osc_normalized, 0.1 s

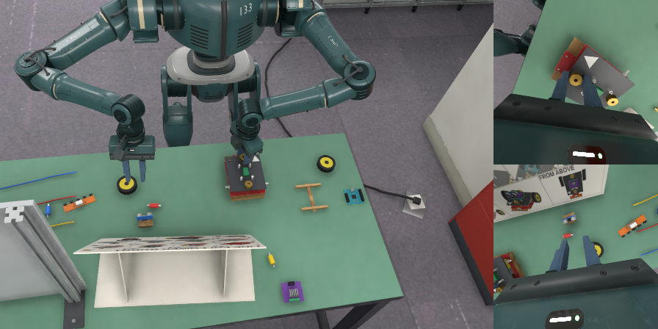R 444 -272 156, 31 -4 -95, -10 -99 1, 28. L 354 48 74, 0 0 -100, 93 36 0, 27. Base. Camera 1108 -184 1194, -53 17 -83, 17 98 9

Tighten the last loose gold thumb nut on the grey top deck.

[0.000, 0.000, 0.000, 0.000, 0.000, 0.000, 0.50, 0.000, -0.001, 0.018, 0.000, 0.000, 0.253, 0.50, 0.000, 0.000, 0.000]
